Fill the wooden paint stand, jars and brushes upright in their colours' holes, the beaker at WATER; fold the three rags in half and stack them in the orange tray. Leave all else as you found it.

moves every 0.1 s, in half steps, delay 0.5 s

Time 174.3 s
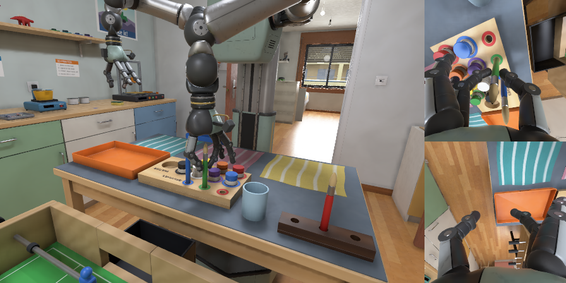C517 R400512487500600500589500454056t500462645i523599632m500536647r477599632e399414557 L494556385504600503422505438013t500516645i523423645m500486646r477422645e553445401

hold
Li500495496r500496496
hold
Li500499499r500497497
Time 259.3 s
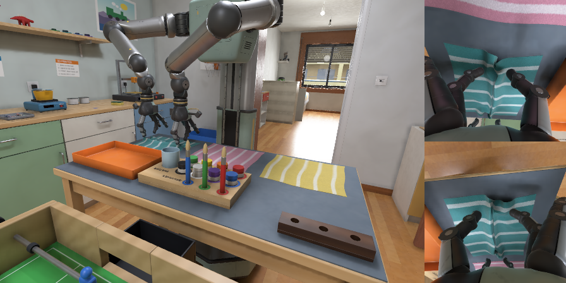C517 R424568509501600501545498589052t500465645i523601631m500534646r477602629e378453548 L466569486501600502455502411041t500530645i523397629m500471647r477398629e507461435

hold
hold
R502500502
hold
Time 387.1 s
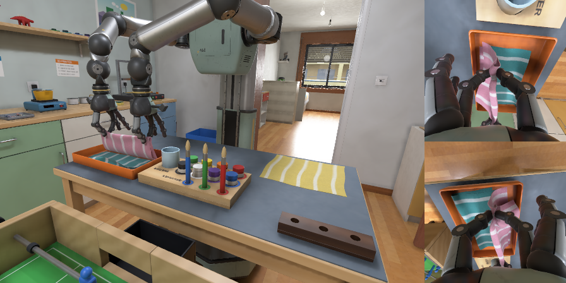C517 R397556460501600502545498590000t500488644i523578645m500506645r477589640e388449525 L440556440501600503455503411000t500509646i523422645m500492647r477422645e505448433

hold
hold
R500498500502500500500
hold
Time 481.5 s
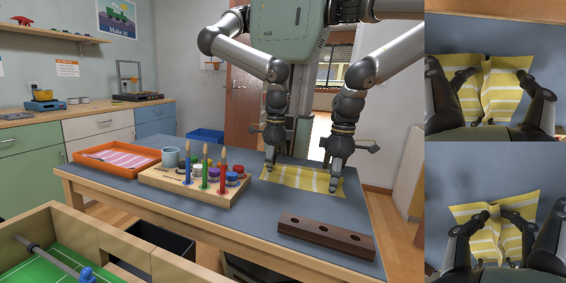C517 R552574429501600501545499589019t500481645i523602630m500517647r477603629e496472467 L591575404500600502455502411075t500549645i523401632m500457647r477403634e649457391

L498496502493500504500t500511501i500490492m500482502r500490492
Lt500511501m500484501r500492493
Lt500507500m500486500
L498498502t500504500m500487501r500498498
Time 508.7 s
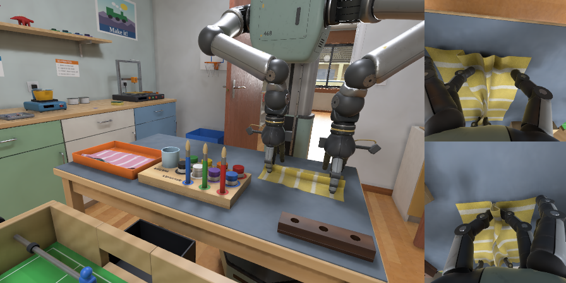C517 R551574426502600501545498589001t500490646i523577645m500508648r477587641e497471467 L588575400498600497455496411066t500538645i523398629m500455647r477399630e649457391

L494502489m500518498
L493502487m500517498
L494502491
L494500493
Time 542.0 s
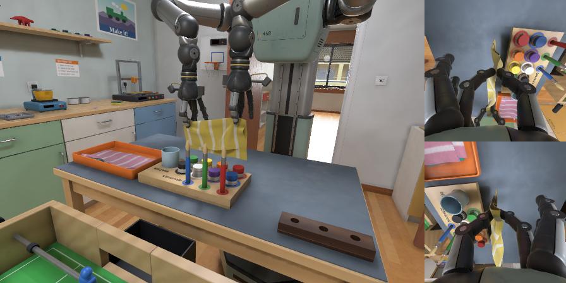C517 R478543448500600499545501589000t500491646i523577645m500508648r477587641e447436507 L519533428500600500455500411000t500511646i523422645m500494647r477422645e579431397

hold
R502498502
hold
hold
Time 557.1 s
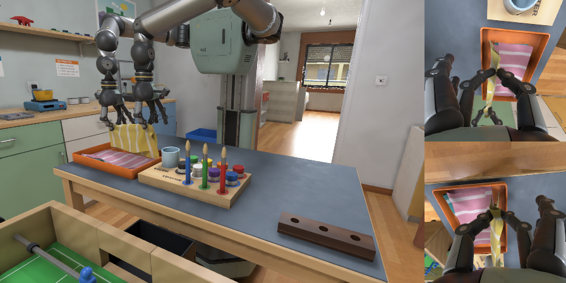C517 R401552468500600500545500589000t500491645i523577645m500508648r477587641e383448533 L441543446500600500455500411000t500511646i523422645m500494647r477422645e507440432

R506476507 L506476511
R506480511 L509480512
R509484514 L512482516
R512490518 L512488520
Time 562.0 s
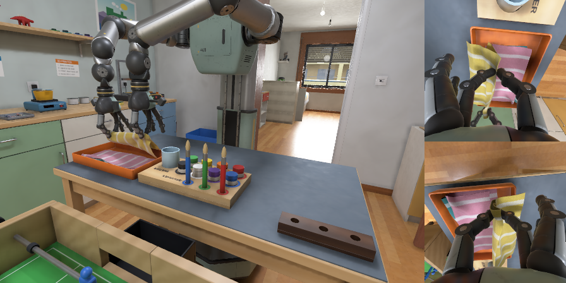C517 R399559464501600502545498589000t500491645i523577645m500508648r477587641e386452528 L439552441501600502455502411000t500511646i523422645m500494647r477422645e505446433

R496508491 L495510487502500500500
R496508491502500500500 L495510487
R496506491 L495510487502500500500
R496506491502500500500 L497510486
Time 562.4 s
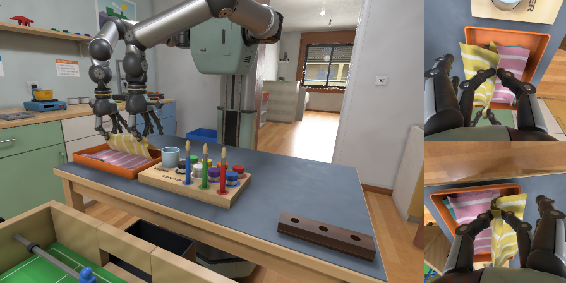C517 R398560462502600503545496589000t500491645i523577645m500509648r477587641e387453526 L437554438501600503455503411000t500511646i523422645m500494647r477422645e504447434

R496506491 L497510486
R498506490502500500500 L497510486502500498500
R498506490 L495510487
R496506491 L495510487
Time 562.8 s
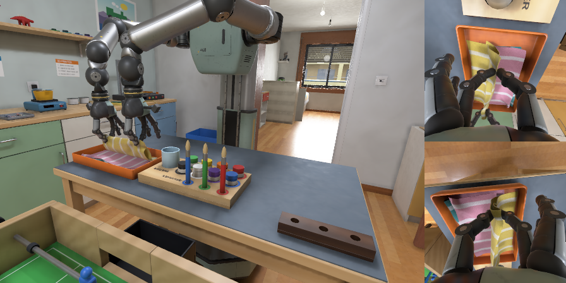C517 R397562460503600504545495589000t500491645i523577645m500509648r477587641e390455523 L435556435502600505455505411000t500511646i523422645m500494647r477422645e502450436

R496506493502500500500 L495510487
R496506493 L497510486
R498506490 L498512488
R496504493 L496512489
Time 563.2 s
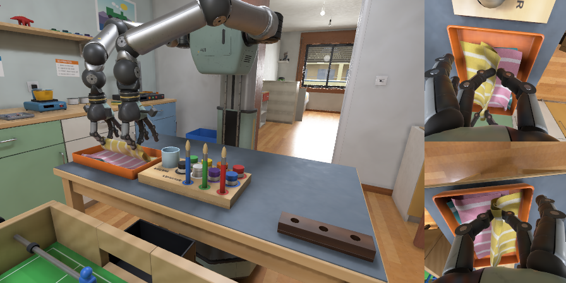C517 R395564457503600506545494589000t500491645i523577645m500509648r477587641e392456520 L434559432503600506455507411000t500511646i523422645m500494647r477422645e499452437

R496504493 L495510487
R498504492 L496510489
R498504492 L498512490
R499504494 L498510490
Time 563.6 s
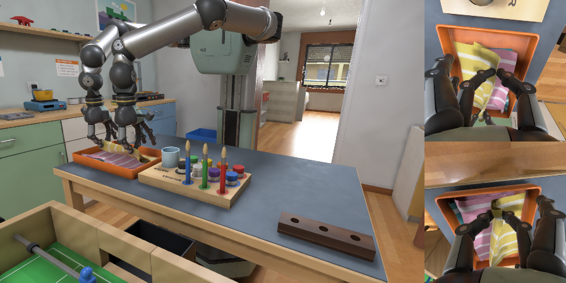C517 R394566455504600507545492589000t500491645i523577645m500509648r477587641e395458517 L432562429503600506455507411000t500511646i523422645m500494647r477422645e496455440

R499504494 L498508490
R499502494498500500500 L498508492
R499502496 L501508494
R500502498 L501504496
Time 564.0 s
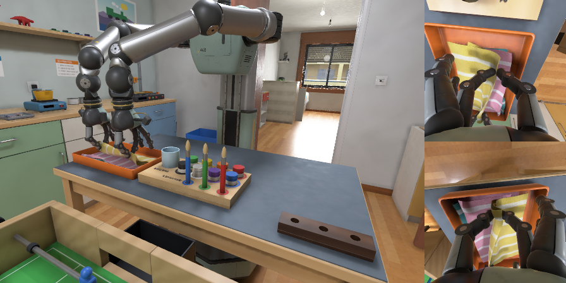C517 R393567453504600507545492589000t500491645i523577645m500509648r477587641e397459514 L431565426503600506455507411000t500511646i523422645m500494647r477422645e494458443

R500500500 L502502498
R500498500 L504502497
hold
R502500502
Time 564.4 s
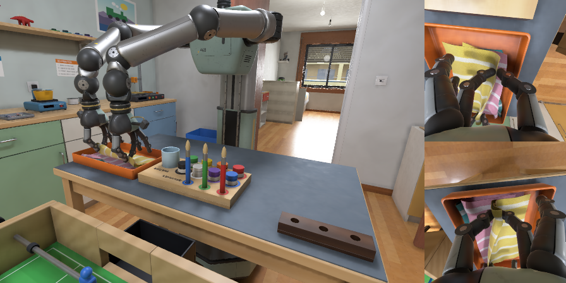C517 R392568451504600506545493589000t500491645i523577645m500509648r477587641e398461513 L430567423503600506455507411000t500511646i523422645m500494647r477422645e491461445

hold
hold
hold
hold
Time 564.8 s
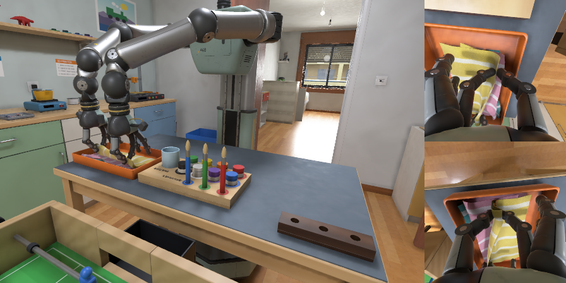C517 R392569450504600506545493589000t500491645i523577645m500509648r477587641e399461512 L429568422503600506455507411000t500511646i523422645m500494647r477422645e490463447

hold
L507498503
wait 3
Rt500515492i500503499m500474486r500502499 Lt500482492i500498499m500524487r500498499
Rt500506496i500512494m500486493r500507495 L504498501t500492495i500489495m500511493r500489494
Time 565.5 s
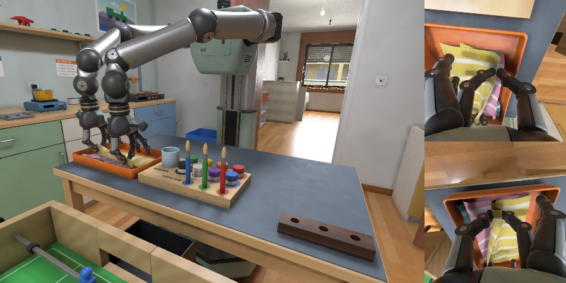C517 R392569450503600506545493589000t500491645i523577645m500509648r477587641e399461512 L429568422503600506455507411000t500511646i523422645m500494647r477422645e490463447

R502496502498500502500t500496499i500518489m500501498r500510492 L504498501498500500500t500502498i500482490m500497498r500484491
R502496502496500503500t500493500i500519487m500506499r500508494 L505498503496500503500t500506499i500483489m500492499r500481488
R502498500493500504500t500492500i500514490m500508499r500508494 L505496503493500504500t500507500i500485489m500491500r500484489
R500498500489500504500t500494500i500508494 L504496501489500504500m500493501
R502496498487500507500t500498500i500504497m500503500r500504496 L502494500487500507500t500502500m500497501
R500496498487500507500r500504496 L502494500487500507500e519500484
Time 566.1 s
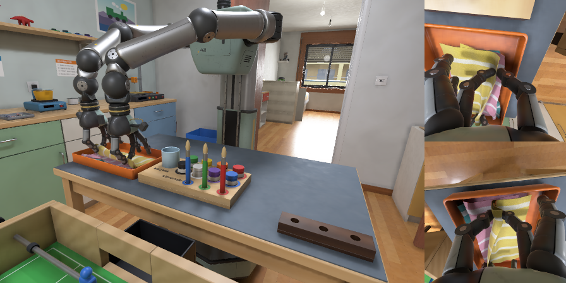C517 R392569450503600506545493589000t500491645i523581644m500509648r477590639e399461512 L429568422503600506455507411000t500511646i523419643m500493647r477419644e490463447

R501496496485500507500i500501499m500499500 L502496500487500507500
R501496496485500507500r500505495 L504498499487500507500m500501500
R499496496487500507500 L502496498487500507500
R501496496489500504500i500502498 L502496502489500506500
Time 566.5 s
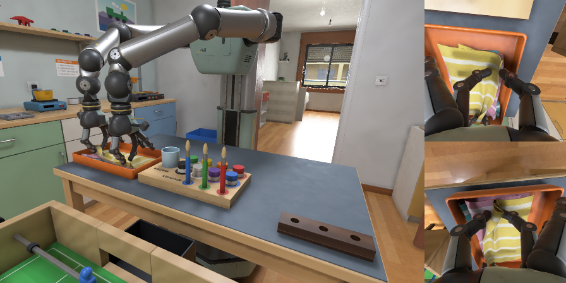C517 R392569450501600501545499589014t500483645i523601631m500515647r477598634e396461516 L429568422501600501455501411014t500516645i523399631m500485646r477398630e493461444

L502498502
hold
hold
hold
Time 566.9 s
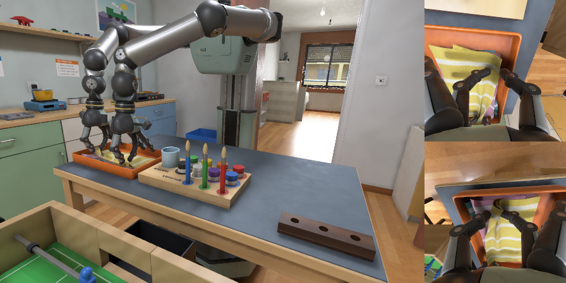C517 R391569449495599491545510589014t500483645i523601630m500515647r477597634e391460521 L429567421496600491455490411015t500517645i523397629m500484647r477397629e497459439

hold
hold
L502498502
hold
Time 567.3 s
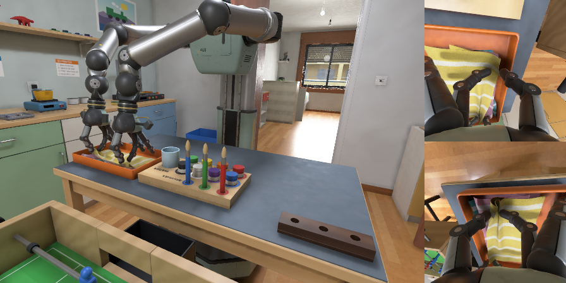C517 R391569448493599486544516588014t500483645i523601631m500515647r477598633e390459523 L429567421493599486456485412014t500517645i523397629m500485647r477397629e499458438

hold
R500498498498500502500t500498500m500502500 L500498498498500500500t500502500m500498500
R496496493496500503500t500495500m500506500 L499498494496500503500t500505500m500495500
R496496489t500491500m500509500 L498498492t500509500m500491500
R495496487t500489500m500511500 L498500490498500500500t500511500m500489500
R497496486t500488500m500511500 L498500490t500512500m500489500
R495496487t500490500m500509500 L498500492t500510500m500491500
R495496487 L498500492
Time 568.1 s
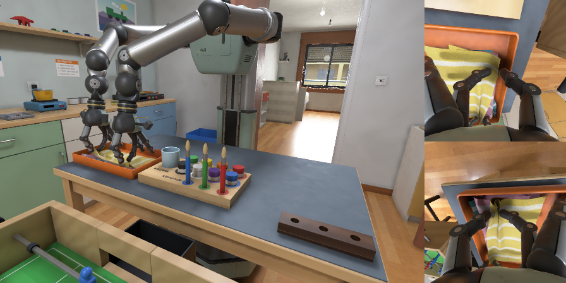C517 R390569448493599486544516588015t500483645i523601631m500515647r477598633e390459523 L428567421493599486456484412015t500517645i523397629m500485647r477397629e499459438

R495496487 L498500492
R496496489 L498500490
R496498489 L498500490
R495498487 L498498492
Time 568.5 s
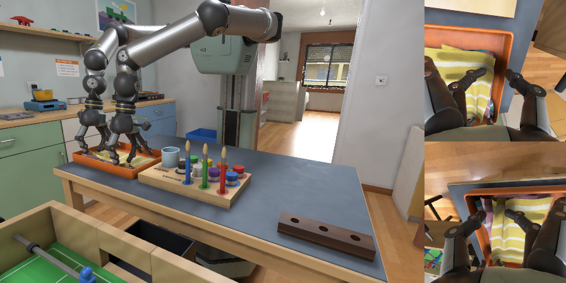C517 R389568445492599485544517588036t500473645i523601631m500526647r477598633e391460522 L427568419492598484456483412036t500527645i523397629m500474647r477397629e498459439

R496498489 L499498494
R496498491 L499498494
R499498494
R500498498
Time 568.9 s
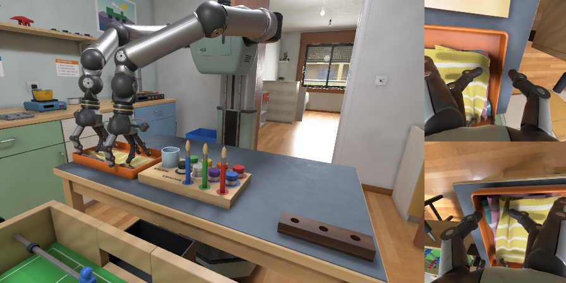C517 R388568442493599485544517588047t500467645i523601631m500532647r477598633e393460519 L426568417492598484456483412048t500533645i523397629m500468647r477397629e497460440

hold
hold
L502498500
R502496500
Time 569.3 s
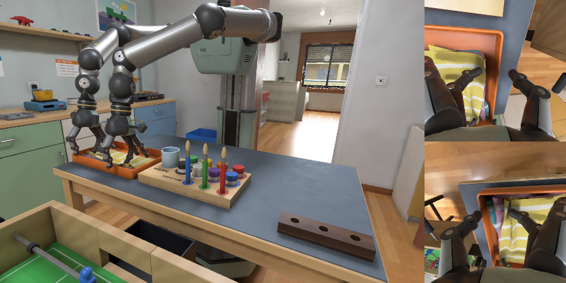C517 R386568439493599484544517588048t500467645i523601631m500532647r477598633e395461517 L425568415492599485456483412048t500534645i523397629m500468647r477397629e496461441

L502500500
R502494500 L502502500
R500494498 L502502498
R499494496 L501500496
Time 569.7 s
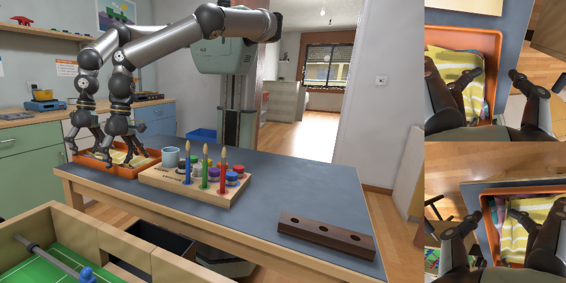C517 R386568439492598484544517588048t500466645i523601631m500532647r477598633e395461516 L425568415492598484456483412048t500534645i523397629m500468647r477397629e496461441

R499496496 L501500496
R501498496 L501500496
R499498496 L499498494
R499496496 L499496494
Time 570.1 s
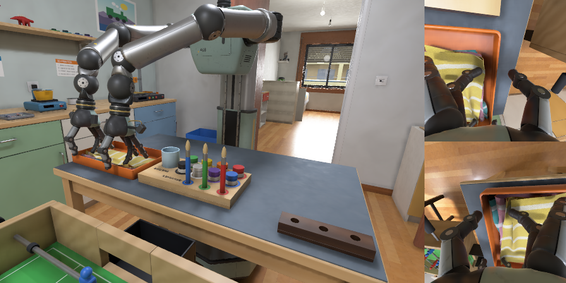C517 R386568438492598484544517588048t500466645i523601631m500532647r477598633e395461516 L425569414492598484456483412048t500534645i523397629m500468647r477397629e495462442

R499496496 L501498496
R499496496 L501498494
R499496496 L499498494
R499496496 L499498496
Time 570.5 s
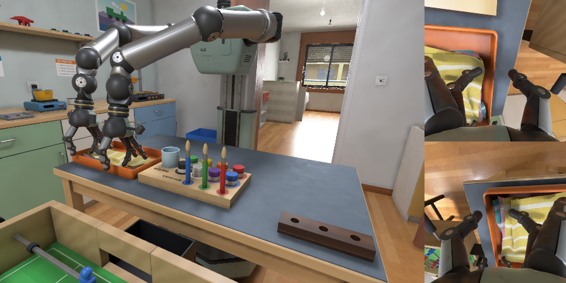C517 R385567437493598484544517588048t500466645i523601631m500532647r477598633e396461515 L424569413492598484456483412048t500534645i523397629m500468647r477397629e494463442

R500496498 L502498498
Le496516509
hold
hold
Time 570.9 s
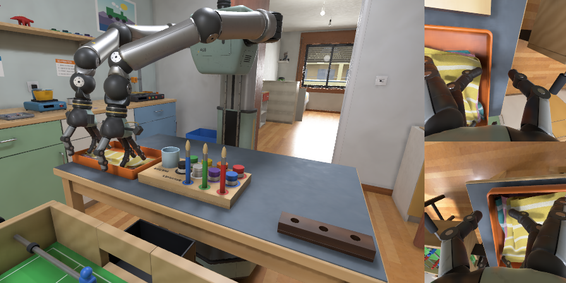C517 R384567435492598484544517588048t500466645i523601631m500532647r477598633e397461514 L423569411492598485456483412048t500534645i523397629m500468647r477397629e493463444

R502498502
hold
R502496502
L505494503
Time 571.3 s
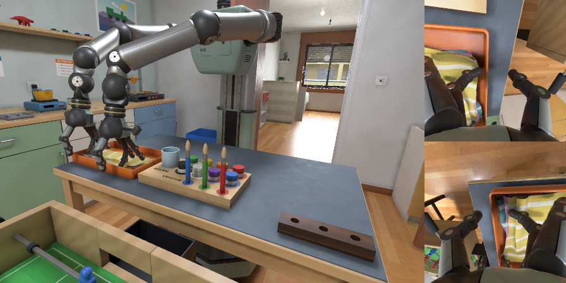C517 R384567435493598484544517588048t500466645i523601631m500532647r477598633e398461513 L423569410492598485456483412048t500534645i523397629m500468647r477397629e492465445

R502492502 L505490503
R502488502 L504486501
R502484502 L505480503
R503480504 L505474503
R505476505 L506470507
R508474509 L509470514502500500500
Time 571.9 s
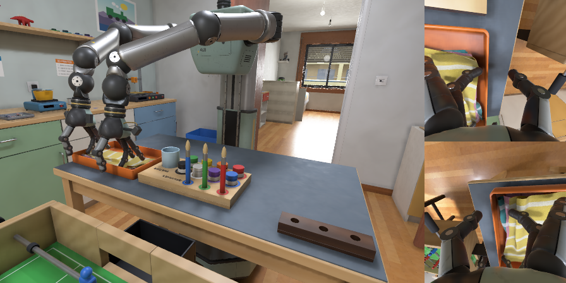C517 R384566434492598484544517588048t500466645i523601631m500532647r477598633e398461513 L423569410492598484456483412048t500534645i523397629m500468647r477397629e493465445

R509474514502500500500 L514470519504500499500
R510474520504500497500 L516470525504500499500
R513474522505500497500 L518474529504500497500
R513478524 L517478531504500497500
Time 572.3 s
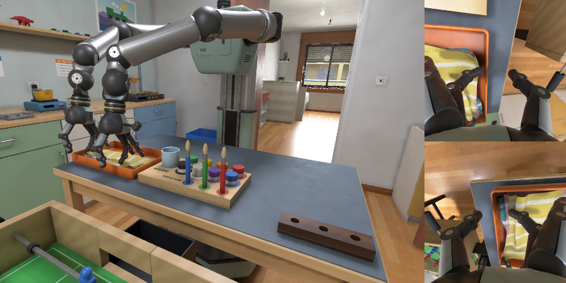C517 R384564435492598484544517588048t500466645i523601631m500532647r477598633e397460514 L423565410492598484456482412048t500534645i523397629m500468647r477397629e494462443

R512480520504500499500 L516480529505500497500
R510484518504500497500 L514480526
R510486516504500497500 L513482522504500499500
R509490514504500499500 L512488518
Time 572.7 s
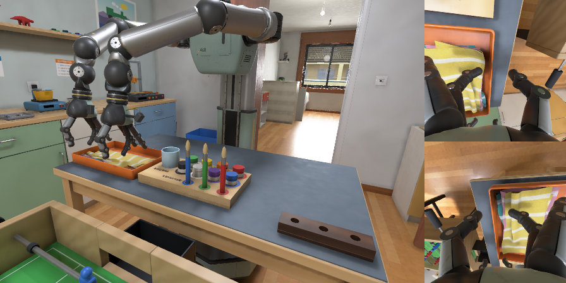C517 R385558437493599485544516588048t500466645i523601631m500532647r477598633e395456516 L425559414493599486456484412048t500534645i523397629m500468647r477397629e497457439

R508490511 L509490514502500500500
R506492507 L508492509
L505494505
R503498504
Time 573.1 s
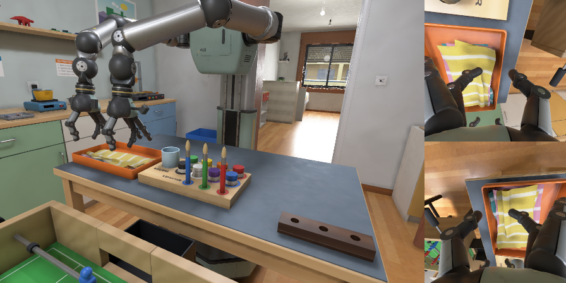C517 R387555441494599488545513589048t500466645i523601631m500532647r477598633e393453519 L428555420494599489455487411048t500534645i523397629m500468647r477397629e500453437

L502498502
hold
hold
L502500502t500502500m500497500
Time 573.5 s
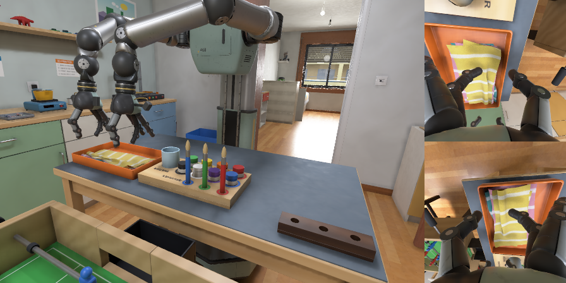C517 R388553443495599490545511589048t500466645i523601631m500532647r477598633e392451520 L429553423495599490455489411048t500534645i523397629m500468647r477397629e502452435

L502502500t500506500m500494500
L501506496t500509500m500491500
L500510492
L500514490498500500500
L500516488496500501500
L498520488496500501500
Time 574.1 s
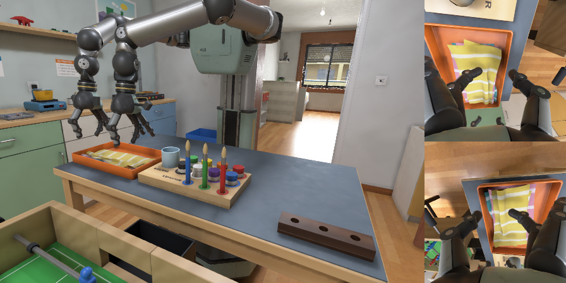C517 R388553444495599490545511589048t500466645i523601631m500532647r477598633e392451520 L429553423495599490455489411049t500534645i523397629m500468647r477397629e502451435

L497522486496500503500
L497520486496500503500
L499520486496500503500
L500520492
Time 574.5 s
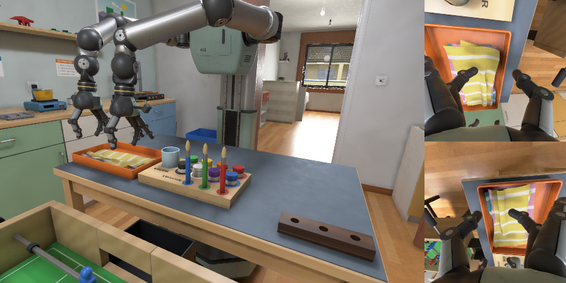C517 R388553444495599490545511589048t500466645i523601631m500532647r477598633e392451520 L429555421495599490455488411065t500542645i523397629m500460647r477397629e501453436

L501518494498500500500
L502516498
L502516500
L502514500
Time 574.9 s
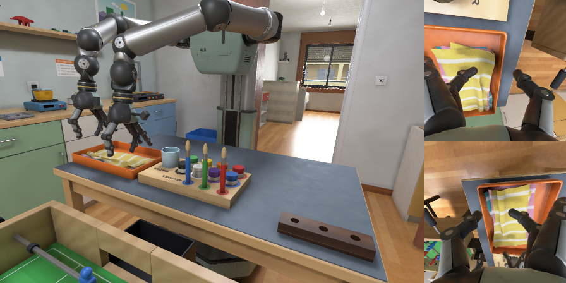C517 R388553444495599490545511589048t500466645i523601631m500532647r477598633e392451520 L428560418494599487456486412066t500543645i523397629m500459647r477397629e499456437

L502512500
L502510502
L502508502
L504506501
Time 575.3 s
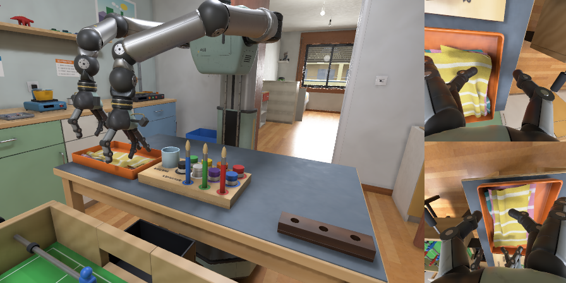C517 R388553444495599490545511589048t500466645i523601631m500532647r477598633e392451520 L427564416493599486456485412066t500543645i523397629m500459647r477397629e498460439

L504504501
L502502500
L502500500
hold
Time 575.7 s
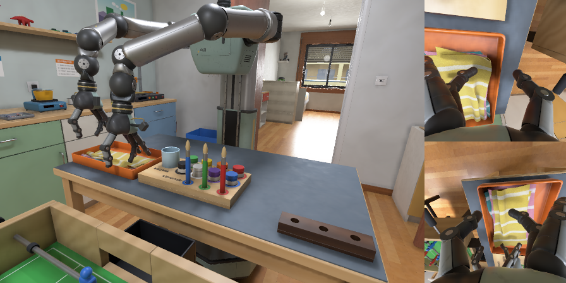C517 R388553444495599490545511589048t500466645i523601631m500532647r477598633e392451520 L427567416493599486455485412066t500543645i523397629m500459647r477397629e497462440

hold
L502500502
L502502500
L502502498
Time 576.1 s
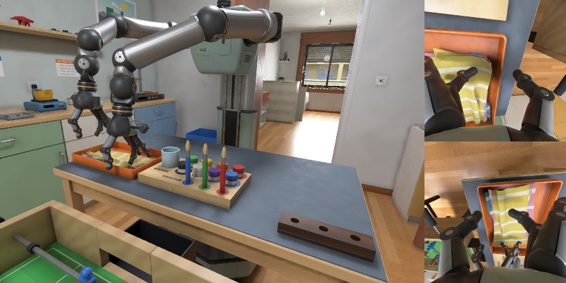C517 R388553444495599490545511589048t500466645i523601631m500532647r477598633e392451520 L427569415493599486456485412066t500543645i523397629m500459647r477397629e497463440

L499500496
L499498494
L501498496
L501500496
L501500496
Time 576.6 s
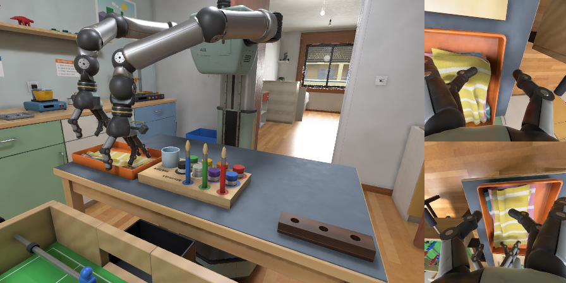C517 R388553444495599490545511589048t500466645i523601631m500532647r477598633e392451520 L427570415493599486456485412066t500543645i523397629m500459647r477397629e497464440

L502498498
L502498498
hold
hold
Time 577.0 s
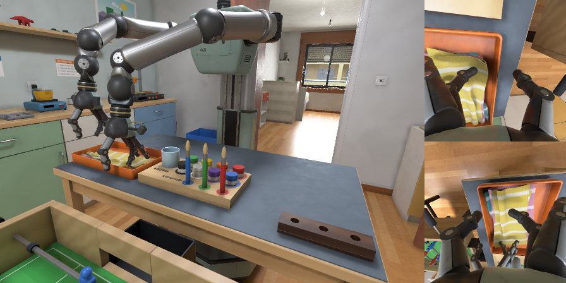C517 R388553444495599490545511589048t500466645i523601631m500532647r477598633e392451520 L426570414493599486455485412066t500543645i523397629m500459647r477397629e496464441

hold
hold
L504498501
hold
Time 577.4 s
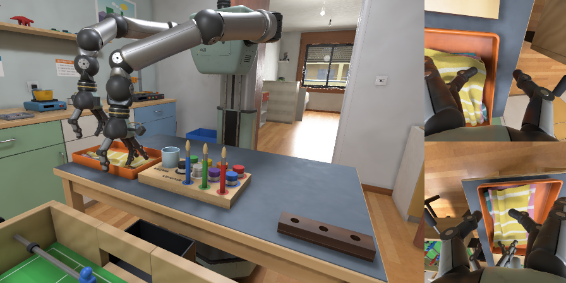C517 R388553444495599490545511589048t500466645i523601631m500532647r477598633e392451520 L425570413493599486456485412066t500543645i523397629m500459647r477397629e495465442

L504500501
hold
L502498500
L499498496
L501498496
L501498496
L501496496
L502498500
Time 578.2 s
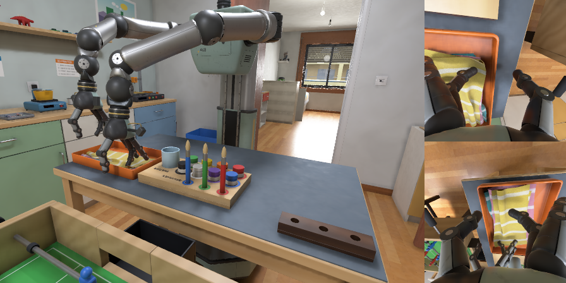C517 R388553444495599490545511589048t500466645i523601631m500532647r477598633e392451520 L425570413493599486455485412066t500543645i523397629m500459647r477397629e495465443

hold
L504498501
hold
hold
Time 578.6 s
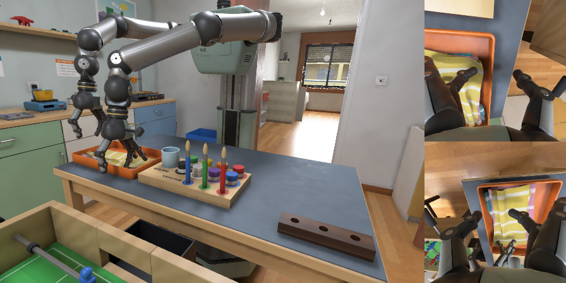C517 R388553444495599490545511589048t500466645i523601631m500532647r477598633e392451520 L424570411493599486456485412066t500543645i523397629m500459647r477397629e494466444

hold
L505494503
L505490503
L508490507
L509490512
L512494518
L515496521
